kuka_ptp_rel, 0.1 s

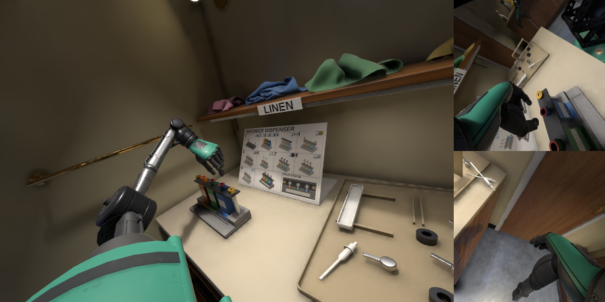R joints 37 54 -10 144 47 -101 47, 448 -217 94, 0 0 -100, 100 1 0, 96, tips 15 -12 123, 21 106 124, 4 106 125, -13 107 122, -28 104 102. L joints 120 103 -72 61 116 -111 -102, 319 665 202, 26 9 -96, -37 93 -1, 18, tips 15 -24 124, 15 -70 125, 6 -43 74, -10 -40 66, -21 -39 60. Torso joints 122. Base. Head 67 9. Camera 176 86 439, 32 91 -27, 88 -39 -27

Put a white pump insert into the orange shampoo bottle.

R: PTP_REL {A1 -0.03, A2 0.01, A3 0.03, A4 0.05, A5 0.00, A6 -0.01, A7 0.02}
L: GRIP(18.2)
